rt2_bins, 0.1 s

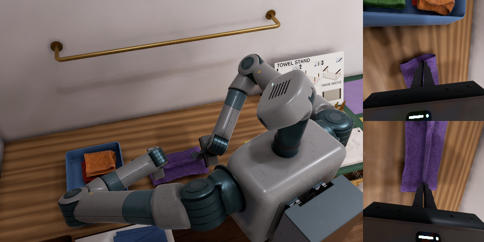R 487 -47 850, 48 -3 -88, 85 -25 47, 5. L 547 160 849, 45 -14 -88, 84 -25 47, 4. Base. Camera -268 512 2099, 58 -36 -73, -52 -85 0

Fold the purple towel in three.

0 128 128 128 128 128 128 247 128 128 128 128 128 128 247 128 128 128
